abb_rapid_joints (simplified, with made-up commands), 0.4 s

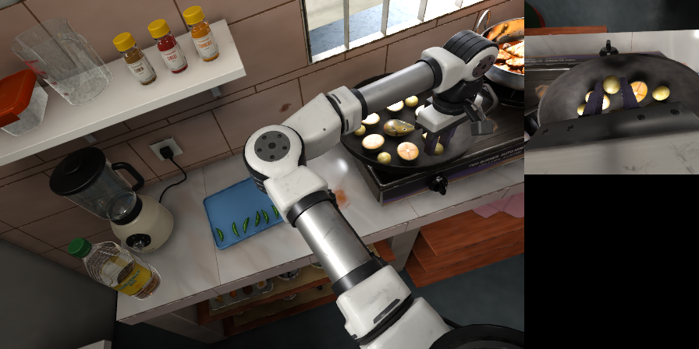R joints -20 99 88 105 80 90 84, 650 -266 808, -1 0 -100, -18 98 1, 29. Torso joints 488. Base. Camera 288 102 1382, 62 3 -78, -25 -94 -24
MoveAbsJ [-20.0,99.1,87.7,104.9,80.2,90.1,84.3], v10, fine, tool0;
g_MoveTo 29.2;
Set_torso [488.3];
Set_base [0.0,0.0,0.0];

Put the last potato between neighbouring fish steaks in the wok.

MoveAbsJ [-20.0,98.1,89.3,105.5,82.0,88.9,83.8], v50, fine, tool0;
g_MoveTo 40.2;
